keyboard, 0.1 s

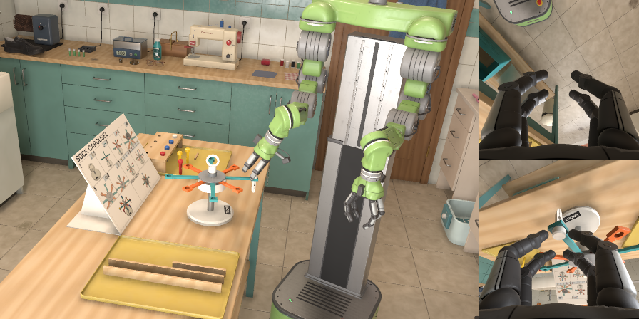R 92 776 1552, -40 90 17, -42 -1 -91, 30, tips 18 -24 147, 18 23 147, -18 14 144, -18 -15 145. L 438 807 1323, 0 100 0, 69 0 -72, 35, tips 18 26 147, 18 -25 147, -18 -26 147, -18 26 147. Base. Camera 1809, 3 43 90, 100 -7 0

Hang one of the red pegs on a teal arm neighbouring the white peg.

R> z4
